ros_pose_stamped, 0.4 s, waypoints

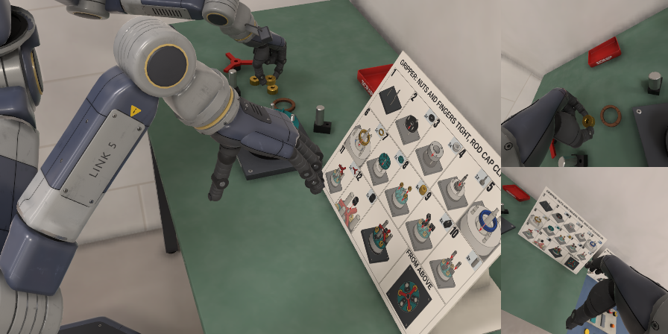R 375 -380 327, 0 0 -100, 100 0 0, 96, tips 15 -12 123, 21 106 124, 4 106 125, -13 107 122, -28 104 102. L 583 253 65, 0 -1 -100, -91 -41 0, 11, tips 15 -28 124, 16 -63 125, 7 -45 63, -10 -42 57, -22 -41 51. Base. Camera 199 -973 865, 20 74 -64, 96 -28 -2
right_pose: {position: {x: 0.3749, y: -0.3797, z: 0.3271}, orientation: {x: -0.707, y: -0.707, z: 0.001, w: 0.001}}
right_gripper: {position: 0.0960}
right_thumb: {thumb_x: 0.0150, thumb_y: -0.0121, thumb_z: 0.1231}
right_index: {index_x: 0.0211, index_y: 0.1057, index_z: 0.1242}
right_middle: {middle_x: 0.0040, middle_y: 0.1063, middle_z: 0.1253}
right_ring: {ring_x: -0.0125, ring_y: 0.1067, ring_z: 0.1216}
right_little: {little_x: -0.0281, little_y: 0.1044, little_z: 0.1022}
left_pose: {position: {x: 0.5834, y: 0.2529, z: 0.0647}, orientation: {x: 0.839, y: -0.544, z: 0.004, w: 0.002}}
left_gripper: {position: 0.0113}
left_thumb: {thumb_x: 0.0148, thumb_y: -0.0276, thumb_z: 0.1238}
left_index: {index_x: 0.0157, index_y: -0.0629, index_z: 0.1251}
left_middle: {middle_x: 0.0066, middle_y: -0.0449, middle_z: 0.0632}
left_ring: {ring_x: -0.0103, ring_y: -0.0416, ring_z: 0.0567}
left_little: {little_x: -0.0217, little_y: -0.0411, little_z: 0.0514}
base: {forward: 0.0000, left: 0.0000, turn_left: 0.000}

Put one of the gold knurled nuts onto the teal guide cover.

right_pose: {position: {x: 0.3750, y: -0.3796, z: 0.3269}, orientation: {x: -0.707, y: -0.707, z: 0.001, w: 0.001}}
right_thumb: {thumb_x: 0.0149, thumb_y: -0.0120, thumb_z: 0.1231}
left_pose: {position: {x: 0.5374, y: 0.1667, z: 0.0948}, orientation: {x: 0.894, y: -0.448, z: 0.001, w: 0.002}}
left_gripper: {position: 0.0000}
left_thumb: {thumb_x: 0.0163, thumb_y: -0.0383, thumb_z: 0.1210}
left_index: {index_x: 0.0171, index_y: -0.0520, index_z: 0.1223}
left_middle: {middle_x: 0.0065, middle_y: -0.0445, middle_z: 0.0631}
left_ring: {ring_x: -0.0105, ring_y: -0.0419, ring_z: 0.0566}
left_little: {little_x: -0.0217, little_y: -0.0421, little_z: 0.0505}
